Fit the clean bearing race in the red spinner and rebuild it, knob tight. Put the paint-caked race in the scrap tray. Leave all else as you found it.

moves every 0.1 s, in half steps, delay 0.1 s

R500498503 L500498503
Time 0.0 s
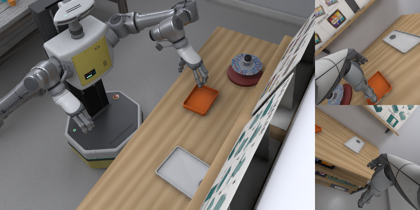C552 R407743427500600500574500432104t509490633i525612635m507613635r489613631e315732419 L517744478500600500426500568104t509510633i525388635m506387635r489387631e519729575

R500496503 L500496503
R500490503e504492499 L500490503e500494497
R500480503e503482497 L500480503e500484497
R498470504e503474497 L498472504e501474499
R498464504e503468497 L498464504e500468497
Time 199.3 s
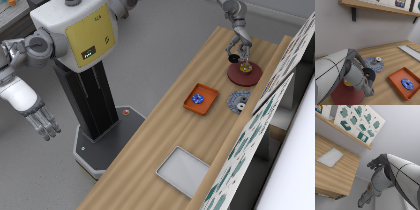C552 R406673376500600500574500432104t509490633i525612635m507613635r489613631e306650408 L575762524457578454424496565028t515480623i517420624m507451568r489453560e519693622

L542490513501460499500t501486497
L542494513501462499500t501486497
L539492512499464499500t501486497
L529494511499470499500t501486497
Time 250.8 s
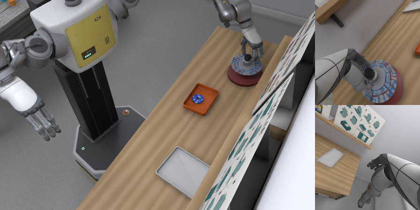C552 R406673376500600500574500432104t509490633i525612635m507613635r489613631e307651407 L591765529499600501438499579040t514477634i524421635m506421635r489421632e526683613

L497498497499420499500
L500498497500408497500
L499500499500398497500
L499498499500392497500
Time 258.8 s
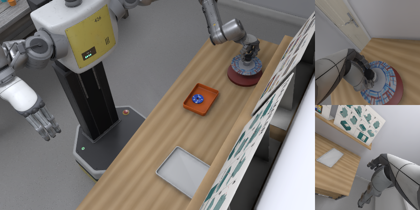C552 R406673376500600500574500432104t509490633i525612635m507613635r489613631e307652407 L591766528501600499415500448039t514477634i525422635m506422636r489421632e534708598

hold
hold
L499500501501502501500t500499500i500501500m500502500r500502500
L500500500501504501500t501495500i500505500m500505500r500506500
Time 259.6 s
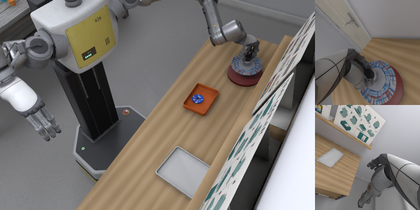C552 R406673376500600500574500432104t509490633i525612635m507613635r489613631e307651407 L591766528500600500413500451030t515472634i525426636m506426636r489428632e534709597

L497498503499592501500t502480494i499513496m500506497
L498498504499604501500t503468488i498520494m500511497
L498498504497608500500t503467486i497522493m500511496
L499498501497606500500t503467487i497522493m500512497
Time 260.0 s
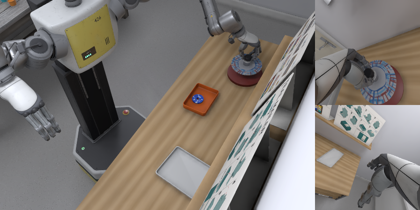C552 R406673376500600500574500432104t509490633i525612635m507613635r489613631e307651407 L591766528500600501401500517026t515469634i526427635m506427635r489432632e528698610

L499498501497594500500t503468487r500501500e487440515
L499498501497580500500t503469488
L500498503499572501500t503471489i498520493m500511496
L500498503499568501500t502473490i498519494m500510496
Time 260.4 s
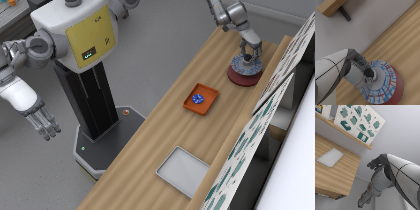C552 R406673376500600500574500432104t509490633i525612635m507613635r489613631e307652407 L591766529500600500432500574026t515469634i525427635m506427635r489433632e525685615

L500498503500566500500t502475491i498518495m500509497
L501498501500568500500t502477492i498517495m500508497
L501498501501582501500t502477492i498516495e524556470
L500498500501598501500t501478493
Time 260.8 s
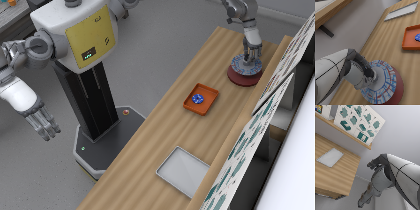C552 R406673376500600500574500432104t509490633i525612635m507613635r489613631e307652407 L592766529500600500476500597026t515469634i525427636m506427635r489433632e527685611

L500498500500606500500t501478493m500508498
L500498500500608500500t502477492
L500498500501606501500t502476492i498517495
L499498499503598503500t502476492m500508497e541534387
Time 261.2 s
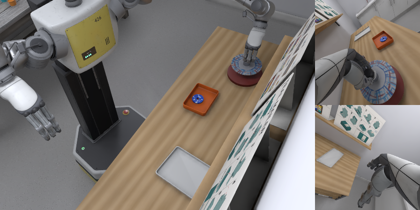C552 R406673376500600500574500432104t509490633i525612635m507613635r489613631e307652407 L592766529501600499541501591026t515469634i525427635m506427636r489433632e535699599

L497496500504566502500t502477492
L497496500504528502500t502477492i497516495
Lt502477492
Lt502477492
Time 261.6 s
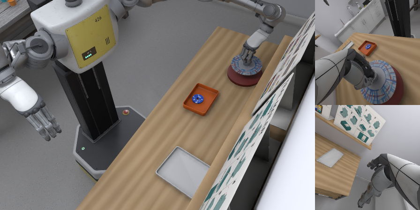C552 R406673376500600500574500432104t509490633i525612635m507613635r489613631e307651407 L592766528499600499578501562026t515469634i526427635m507427635r489433632e541704584

Lt501480494i498514496m500507498
L499496501501494499500t500491498i499506499m500503499
L497496503501484499500t500501500i501500500m500499500
L497498503501460501500i500499500r500499500
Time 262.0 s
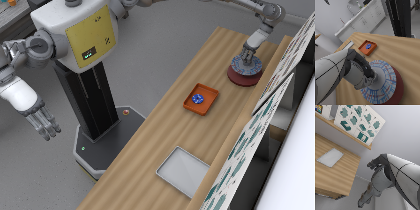C552 R406673376500600500574500432104t509490633i525612635m507613635r489613631e307651407 L592766528500600499577501564027t515470634i525426636m507427636r489433632e541703584

L497498503501432501500m500499500r500498500
L496498504501410499500t500500499i500499500e463466592
Re503504494 L494498505500398500500t500501500i500498500m500497500r500497500
L494496505500396500500t499505500i500495500m500495500r500494500
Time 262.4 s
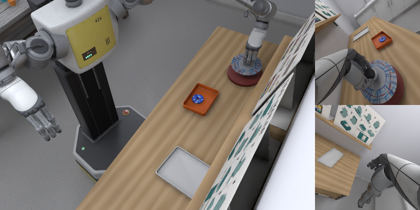C552 R406673376500600500574500432104t509490633i525612635m507613635r489613631e307652407 L592766528500600501535499594032t515473634i526425636m507426636r489431632e536700597

L496496504499400499500i499494500m500496500r500491500
L494500503499410499500i499497500m500498500r500492500
L494500500499422499500t500501500i500501500
L494500500499430499500
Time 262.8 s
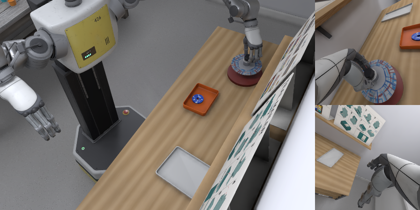C552 R406673376500600500574500432104t509490633i525612635m507613635r489613631e307651407 L592766529499600501467499594041t514477634i525420636m507422636r489422632e528687611

L494498500499432499500i500502500
L494498500499428499500
L496498498499424499500
L497500497500416497500
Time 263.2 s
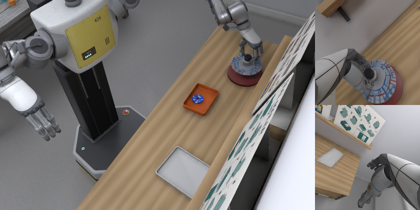C552 R406673376500600500574500432104t509490633i525612635m507613635r489613631e307651407 L591766529499600500429499571039t514477634i525422636m507422636r489421632e525685614

L499498499500404497500
L499498499500394497500
L500498500501390499500
L501498499501392499500
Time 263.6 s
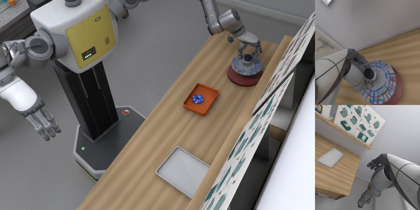C552 R406673376500600500574500432104t509490633i525612635m507613635r489613631e307652407 L591766528500600499400500501039t514477634i525422636m507422636r489421632e528695611

L499498499503394500500
L496498498504418499500
L496496498506458500500
hold
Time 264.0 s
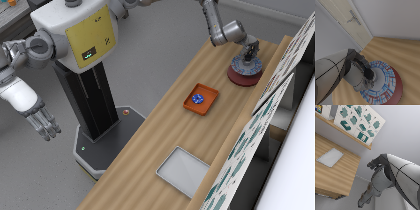C552 R406673376500600500574500432104t509490633i525612635m507613635r489613631e307651407 L591766528501600499418500443039t514477634i525422636m507422636r489421632e535710596

hold
hold
L500500503500502500500t500497501i500504500m500504500r500504500
L499500501500506500500t501494501i500506500m500506500r500506500
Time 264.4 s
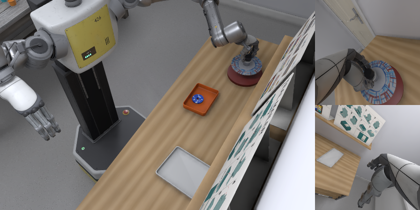C552 R406673376500600500574500432104t509490633i525612635m507613635r489613631e307651407 L591766528500600500421500438039t514477634i525422636m507422636r489421632e535711594

L499498501500514500500t501491500i500506500r500506500
L499498501500526500500t501494500i500501500m500501500r500506500
L497498503500550500500t500498499i500503499m500502499r500506500
L497498503500574500500t501487496i499509497m500505498
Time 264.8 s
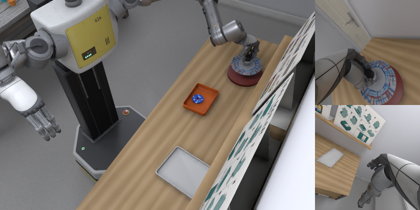C552 R406673376500600500574500432104t509490633i525612635m507613635r489613631e307651407 L591766528500600500413500451030t515471635i525425636m506425636r489429632e534709597

L498498504497594500500t502476492i498515496m500509497e467434573
L498498504497604500500t504466487i498520494m500511496
L497496506497608500500t504465486i498520494m500511496
L498496504499606501500t503466487m500512496
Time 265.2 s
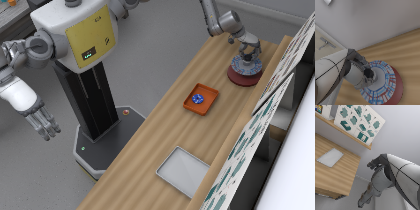C552 R406673376500600500574500432104t509490633i525612635m507613635r489613631e307651407 L591766528500600501401500517026t515469634i525428635m507426635r489433632e528698610

L500498503499594501500t503468487
L500498503497580500500t503470488i498518494e497450500
L501496504497572500500t502471490i498517495m499511497
L501496504500568500500t502474491i498516496m499510497
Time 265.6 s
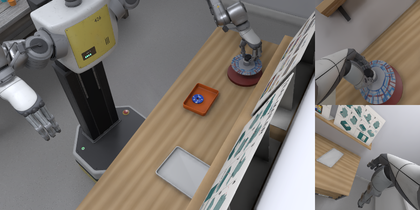C552 R406673376500600500574500432104t509490633i525612635m507613635r489613631e307652407 L591766528500600500428499569026t515469634i525428635m507426635r489433632e525686614

L503498503500566500500t502475492i497515496
L503498503500568500500t501478493i497514496m500509497e520530478
Re502502496 L503498503500580500500t501479493i498513496
L503498503499596501500t501480493i499512496m500508497
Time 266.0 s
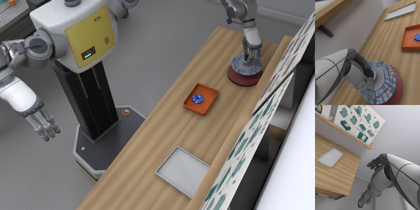C552 R406673376500600500574500432104t509490633i525612635m507613635r489613631e307651407 L591766529500600500476500597027t515469634i525428636m506426636r489433632e528685611

L503498500500606503500t501480493
L501496499501608501500t501478493i498514496m500509497
L501496499501606501500t502475492i498515496m500510497
L501496499501598501500t502473491i497516495
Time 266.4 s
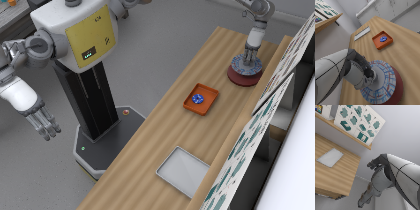C552 R406673376500600500574500432104t509490633i525612635m507613635r489613631e307652407 L592766529500600499541500591026t515469634i526428635m506426635r489433632e535699599

L499496499501566501500t502474491
Lt502475491
L499496499503506500500t501475491i498516495
Lt501475491
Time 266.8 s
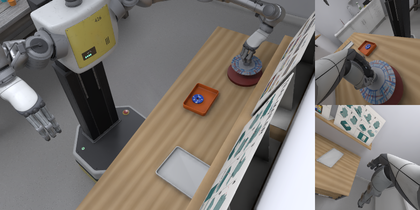C552 R406673376500600500574500432104t509490633i525612635m507613635r489613631e307651407 L592766529499600499578501562026t515469634i525427635m507426636r489433632e540704584

L497498500500500500500t501476492
L497498500t501476492
Lt501475492
Lt501475492
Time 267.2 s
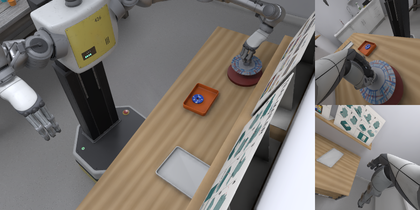C552 R406673376500600500574500432104t509490633i525612635m507613635r489613631e307651407 L592766529499600499579501562026t515469634i525428635m507426636r489433632e540704584

Lt501477493i498514496m500509497
L499496499500494500500t500488497i499507498m500505498
L497496497503488500500t500500499i500499500m500500501
L497496497503466500500t500501500m500499500r500499500
L499496499500438500500i500499500
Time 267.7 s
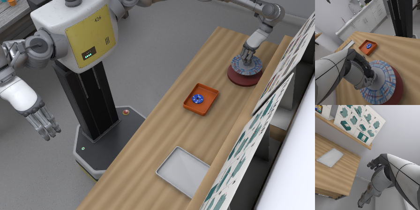C552 R406673376500600500574500432104t509490633i525612635m507613635r489613631e307651407 L592766529499600500576501565028t515470634i526427635m507426636r489433632e540704585

L497498503500414500500t500499500m500499499r500498500
L496498504500400500500t500500499i500499500m500498500r500497500e459452594
L494498503499396499500t499504500i499495500m500495500r500494500
L494496503499398499500t499505500i499496500m500497500r500492500
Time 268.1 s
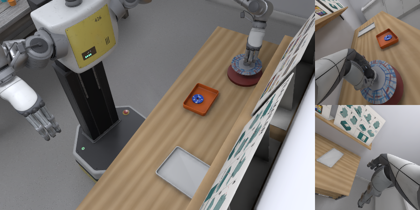C552 R406673376500600500574500432104t509490633i525612635m507613635r489613631e306651407 L592766528499600501520499598033t515473634i526425636m507424636r489430632e534698601

L496498501499406499500t499505500r500492500
L496498501499418499500t500502500
L496498498496428498500
L493500498497430500500
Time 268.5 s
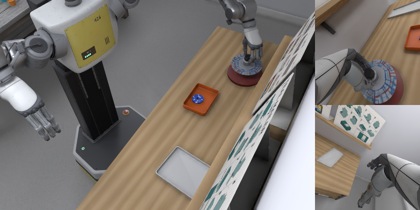C552 R406673376500600500574500432104t509490633i525612635m507613635r489613631e307651407 L592766529499600501463499593040t514478634i525421636m507421636r489422632e527686612

L493500498499426499500
L496498498500424497500
L499498499500418497500
L499498499499404499500
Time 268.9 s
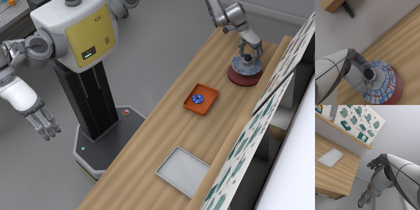C552 R406673376500600500574500432104t509490633i525612635m507613635r489613631e307651407 L591766528499600500417499555040t514477634i525421636m507421636r489421632e525687615

L500498500500394497500
L500498500501392499500
L500498497501392499500
L499500499503392500500
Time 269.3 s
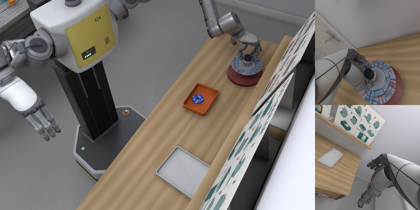C552 R406673376500600500574500432104t509490633i525612635m507613635r489613631e307651407 L591766528500600499400500493040t514477634i525421636m507421636r489421632e529701608

L497498500503414500500
L496498498504454502500
hold
L497498503503498500500
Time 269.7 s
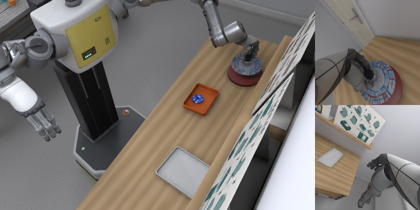C552 R406673376500600500574500432104t509490633i525612635m507613635r489613631e307651407 L591766527500600499421500438040t514477634i525421636m507421636r489421632e535712595

hold
hold
L499500501500502500500t500497500i500504500m500504500r500504500
L499498501500506500500t501494501i500506500m500506500r500506500
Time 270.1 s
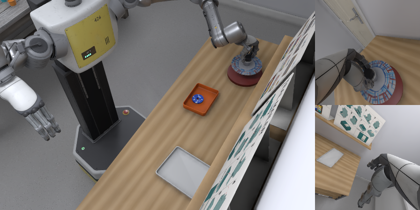C552 R406673376500600500574500432104t509490633i525612635m507613635r489613631e306651407 L591766528501600500421500438040t514477634i525421636m507421636r489421632e535713594

L499498501500514500500t502491501r500506500
L499498501500528500500t501496500i500506500m500501500r500506500
L497498503500552500500i500502499m500502499r500505500
L497498503500574500500t501487496i499508498m500505498r500505500e479452559
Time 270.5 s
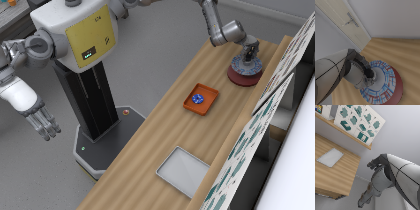C552 R406673376500600500574500432104t509490633i525612635m507613635r489613631e306651407 L591766528500600500413501451030t515472635i525426636m507425636r489429632e534711597

L497498503499592501500t502475492i499513496m500509497
L498498504499602501500t504465486i498520493m499511496
L498498504497606500500t504465486m499512496
L500496503497606500500t503466487
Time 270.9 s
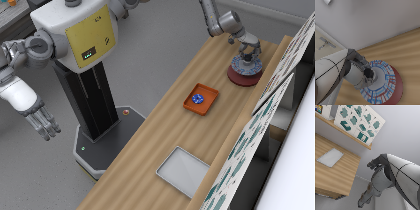C552 R406673376500600500574500432104t509490633i525612635m507613635r489613631e307652407 L591766528500600501401500517026t515469634i525428635m506426635r489432632e528699610

L500496503497596500500t503467487e488436514
L500498503497582500500t503468487i498518494
L503496503497574500500t503469489i498517495m500511497
L503496503499570501500t502471489i498516495m500510497
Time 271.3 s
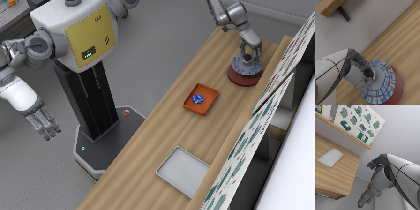C552 R406673376500600500574500432104t509490633i525612635m507613635r489613631e307651407 L591766528500600500433500574026t515469634i525428635m506426635r489433632e525687615

L503498503500568500500t502472490
L503498500500570500500t502474491i498515496m500509497
L503498500500582500500t502475492i498514496e526558470
L503496500499598501500t502475492
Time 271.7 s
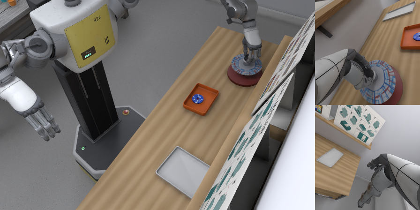C552 R406673376500600500574500432104t509490633i525612635m507613635r489613631e307651407 L591766529500600501478499598027t515470634i526428635m506426635r489433632e528686611

L503496500499606501500t501476492
L503498497500608503500t501477492m500509497
L502498496500604503500t501476492i498514496
L500496494501596501500t501475492i498515496
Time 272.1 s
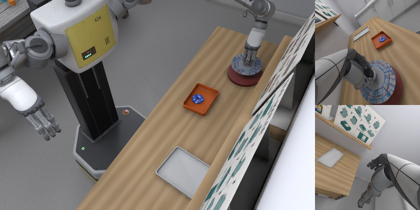C552 R406673376500600500574500432104t509490633i525612635m507613635r489613631e307652407 L592766529500600500543500590027t515470634i526427635m506426635r489433632e535701598

L499496496501564501500t501474491
Lt501475491
Lt501475491
Lt501475492
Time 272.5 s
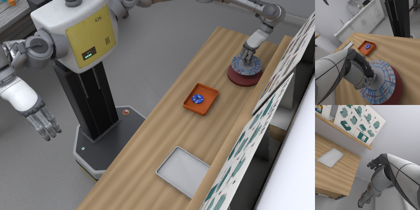C552 R406673376500600500574500432104t509490633i525612635m507613635r489613631e307651407 L592766529499600500578501562027t515470634i526428635m507426635r489433632e540705584

Lt501475492
L497498500t501475492
Lt501475492
Lt501475492
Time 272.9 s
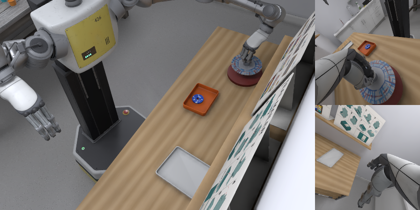C552 R406673376500600500574500432104t509490633i525612635m507613635r489613631e307651407 L592766529499600500578501562027t515470634i526428635m507426635r489433632e540705583

Lt501475492
Lt501477493i498513496m500508497
L499498499500494500500t500490498i499506499m500504499
L497496497500486500500t500501500i500499500m500500501
L497496497500464500500m500499500r500499500
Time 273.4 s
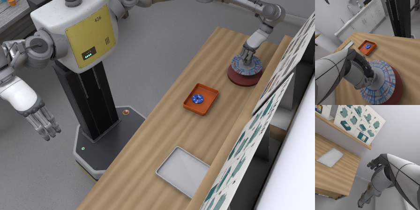C552 R406673376500600500574500432104t509490633i525612635m507613635r489613631e307651407 L592766529499600500577501564028t515470634i526428636m507426636r489433632e540705584

L497498500499436499500i500499500
L497498503499412499500t500499500i500499500m500499500r500498500
L496496504499398499500t500501500i500498500m500498500r500497500e458454598
Re503504494 L497498503499398499500t499505500i499495500m500494500r500494500
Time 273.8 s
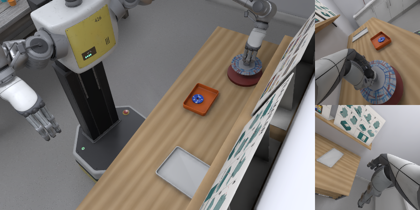C552 R406673376500600500574500432104t509490633i525612635m507613635r489613631e307651407 L592766528500600501545500589031t515472634i526425636m507425636r489431632e535702597

L496498501499402499500m500495499r500491500
L496498501499408499500i499498500m500498500r500492500
L496500501497418500500t500501500m500502500
L494498500496428498500
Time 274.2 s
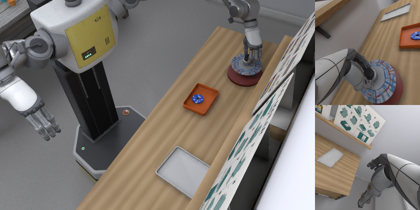C552 R406673376500600500574500432104t509490633i525612635m507613635r489613631e307651407 L592766529499600501468499595040t514477634i525421636m507420635r489422632e528689611

L494498500499430499500e487502518
L493498498499426499500
L496500498499422499500
L499500499500412497500
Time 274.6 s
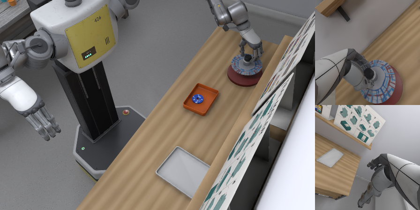C552 R406673376500600500574500432104t509490633i525612635m507613635r489613631e307651407 L591766529499600500424499565039t514477634i525421636m507422636r489421632e525688615

L501498499500400497500
L501498499500394497500
L499498499501392499500
L499498499503392500500
